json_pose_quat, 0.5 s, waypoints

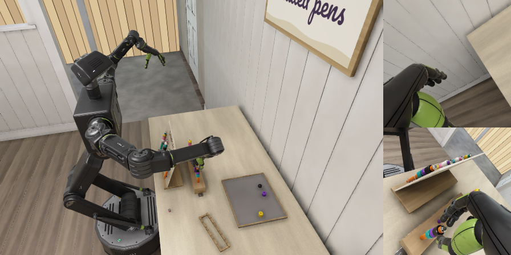R 458 -333 155, -1 0 -100, -39 92 0, 21, tips 15 29 124, 24 65 125, 7 65 125, -10 41 64, -22 40 58. L 339 431 348, 0 0 -100, -99 -10 0, 96, tips 15 12 123, 21 -106 124, 4 -106 125, -13 -107 122, -28 -104 102. Base. Camera 311 -1145 1035, 12 78 -62, 98 -19 -5
{"right": {"position": [0.458, -0.333, 0.155], "rotation": [0.004, 0.200, -0.980, 0.001], "gripper": 0.021, "thumb": [0.015, 0.029, 0.124], "index": [0.024, 0.065, 0.125], "middle": [0.007, 0.065, 0.125], "ring": [-0.010, 0.041, 0.064], "little": [-0.022, 0.040, 0.058]}, "left": {"position": [0.339, 0.431, 0.348], "rotation": [0.001, -0.742, 0.670, 0.000], "gripper": 0.096, "thumb": [0.015, 0.012, 0.123], "index": [0.021, -0.106, 0.124], "middle": [0.004, -0.106, 0.125], "ring": [-0.013, -0.107, 0.122], "little": [-0.028, -0.104, 0.102]}, "base": [0.000, 0.000, 0.000]}

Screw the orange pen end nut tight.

{"right": {"position": [0.458, -0.331, 0.154], "rotation": [0.006, 0.666, -0.746, 0.002], "gripper": 0.020, "thumb": [0.015, 0.028, 0.124], "index": [0.024, 0.066, 0.125], "middle": [0.006, 0.066, 0.126], "ring": [-0.010, 0.041, 0.066], "little": [-0.021, 0.039, 0.060]}, "left": {"rotation": [-0.001, -0.739, 0.673, -0.001]}}
